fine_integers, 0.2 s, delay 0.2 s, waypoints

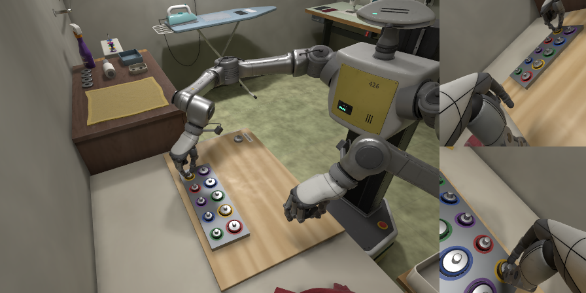R 769 -186 54, 0 0 -100, 98 18 0, 3, tips 16 36 134, 18 63 135, 7 48 68, -11 47 60. L 621 215 126, 0 0 -100, -91 42 0, 36, tips 13 -15 134, 17 -87 135, 7 -47 80, -11 -43 71. Base. Camera 1003 483 713, -38 -68 -62, -84 53 -7
76857,-18604,5369,-20119,-24114,-7,348,1615,3593,13408,1781,6275,13543,729,4849,6801,-1085,4713,5994,62055,21483,12626,16861,-26482,6,3593,1269,-1465,13400,1659,-8688,13519,717,-4670,7954,-1058,-4327,7135,0,0,0

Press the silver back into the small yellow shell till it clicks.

76857,-18604,6169,-20073,-24138,-14,969,1615,3194,13408,1690,6808,13519,729,4848,7200,-1085,4413,6594,62057,21499,12622,16787,-26536,45,3528,1314,-1558,13401,1662,-8620,13520,718,-4709,7903,-1062,-4331,7081,-80,100,5
